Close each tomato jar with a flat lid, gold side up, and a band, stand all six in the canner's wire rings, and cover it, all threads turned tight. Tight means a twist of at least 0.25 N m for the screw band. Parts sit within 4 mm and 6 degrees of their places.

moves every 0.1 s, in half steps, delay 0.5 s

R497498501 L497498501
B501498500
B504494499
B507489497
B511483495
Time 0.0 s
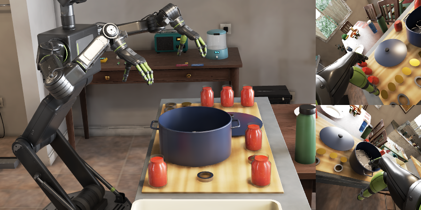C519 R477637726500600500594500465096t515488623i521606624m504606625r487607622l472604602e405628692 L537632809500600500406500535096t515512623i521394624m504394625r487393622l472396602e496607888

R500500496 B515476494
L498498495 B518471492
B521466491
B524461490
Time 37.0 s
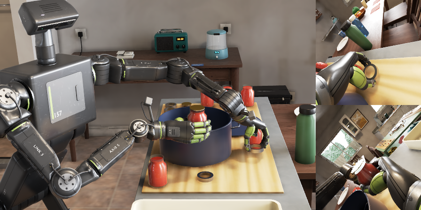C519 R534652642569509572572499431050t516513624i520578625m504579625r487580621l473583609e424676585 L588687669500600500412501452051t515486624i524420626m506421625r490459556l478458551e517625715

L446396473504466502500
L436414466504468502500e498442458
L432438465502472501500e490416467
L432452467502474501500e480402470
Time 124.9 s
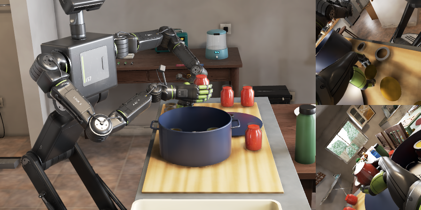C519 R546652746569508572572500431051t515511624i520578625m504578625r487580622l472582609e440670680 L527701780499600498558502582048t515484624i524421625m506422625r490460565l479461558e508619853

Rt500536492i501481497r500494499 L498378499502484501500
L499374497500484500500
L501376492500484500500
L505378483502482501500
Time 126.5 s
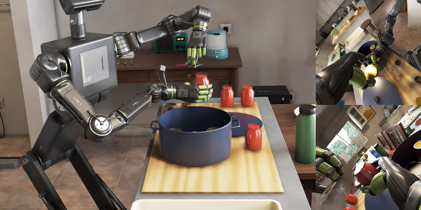C519 R546652746569508572572500431052t515511624i522578625m504578625r487580621l472582609e440670680 L539629755499600498524502597048t515484624i524421625m506422625r490460565l479461558e517604841

hold
Rt501536492m500488496
hold
hold
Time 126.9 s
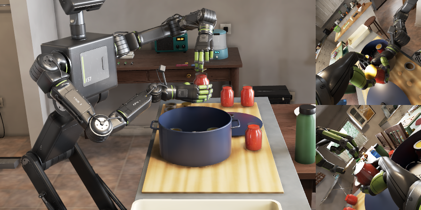C519 R546652746569508572572500431052t516511624i522578625m504578625r487580621l472582609e440670680 L544631744499600498520503598048t516485624i524421625m506422625r490460565l479461558e521603833

hold
Rt502537492i499481497l501497500 L498510495503498499500
L500524489505498498500
L499522491
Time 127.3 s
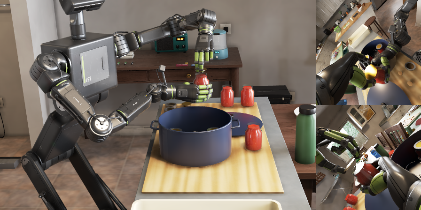C519 R546652746569508572572500431051t515511624i522578625m504578625r487580621l472583609e440670680 L544632744499600497520503598048t516485624i524421625m506422625r490460565l479461558e521603833

L499512497
Rt501537492r501494499l501496500 L497504501
L496500500
hold
Lt500501500i500499500m500499500
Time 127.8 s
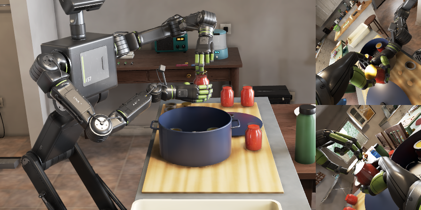C519 R546652746569508572572500431051t516511624i521578625m504578625r487580621l472582609e440670680 L544634743500600499520501598048t516485624i524421625m506422625r490460565l479461558e522603832

Lt500504500i500496500m500496500
Lt500506500i500494500m500494500
Lt500506500i500495500m500494500r500500501l500500501
Ri500481496l502495501 Li500497500
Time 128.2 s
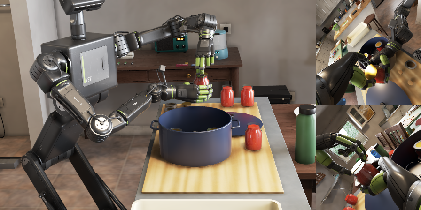C519 R546652746569508572572500431051t516511624i521578625m504578625r487580621l472582609e440670680 L545636742500600499519500598048t516485624i524422625m506422625r490460565l479461558e522604832

hold
hold
Rl502497500
hold
hold
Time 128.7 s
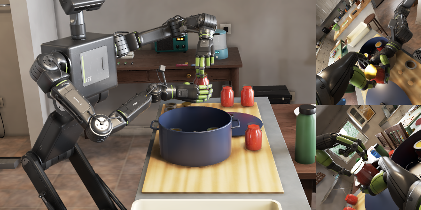C519 R546652746569508572572500431051t516511624i521578625m504578625r487580621l472582609e440670680 L545636742500600500519500598059t515490624i524416625m506417625r490460565l479461558e522604832

L491474507500502500500t500502500i500498500m500497500
L480454517500504500500e491482511
L459458541501510498500i500498500m500498500
L436474564501516498500
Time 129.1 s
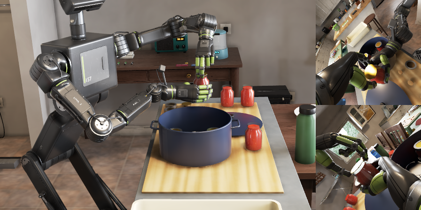C519 R546652746569508572572500431051t516511624i521577625m504578625r487580621l472582609e440670680 L545636742500600500519500598062t515492624i524415625m506415625r490460566l479461559e522604832

L424494576500520500500
L421510579499524502500
L422524580501526503500
L424534576502526501500
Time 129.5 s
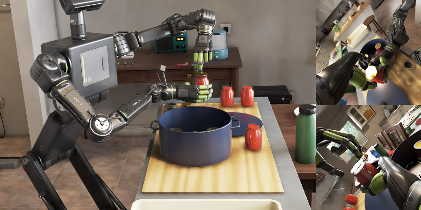C519 R546652746569508572572500431051t516511624i521577625m504578625r487580621l472582609e440670680 L542631745500600499522501598065t515493624i524414625m506413625r490460566l479461559e521602833

L428548572502528501500
L433562565501528503500
L444580555501528503500
L456590542500528500500
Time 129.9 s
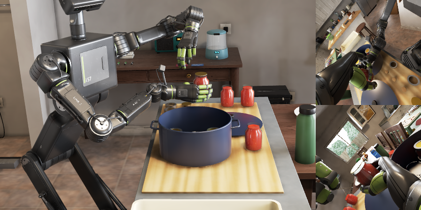C519 R545652746569508572572500431051t516511624i521577625m504578625r487580621l472582609e440670680 L526631761501600499537501593066t515493624i524413625m506413625r490460566l479461559e514606846

L468600530500528500500
L477606518500528500500
L485608509500526500500
L492606503500524500500
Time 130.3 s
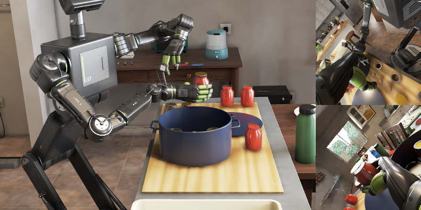C519 R545652746569508572572500431051t516511624i521577625m504578625r487580621l472582609e440670680 L512643776500600499555500584066t515493624i524413625m506413625r490460566l479461559e502614859

L497604501500522500500
L497594501500518500500
Rl500497500 L497572501500514500500
L496550498499510497500
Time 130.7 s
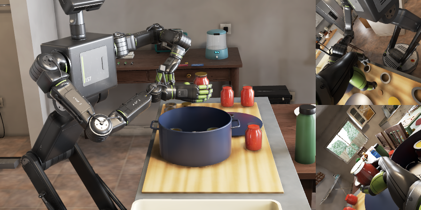C519 R546652746569508572572500431051t516511624i521577625m504578625r487580621l472582609e440670680 L506666782500600499571500571066t515493624i524413625m506413625r490460566l479461559e495617864

L496526498
Rl501496501 L496506500500500500500
hold
L498496499
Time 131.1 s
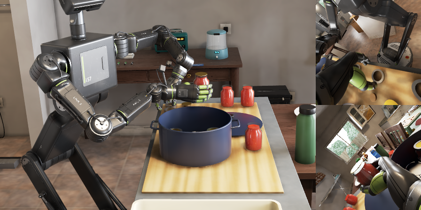C519 R546652746569508572572500431051t516511624i521577625m504578625r487580621l472582609e440670680 L506688782499600500581501559066t515493624i524413625m506413625r490460566l479461559e501618860

Rt500538492l501498500
hold
hold
L499512497
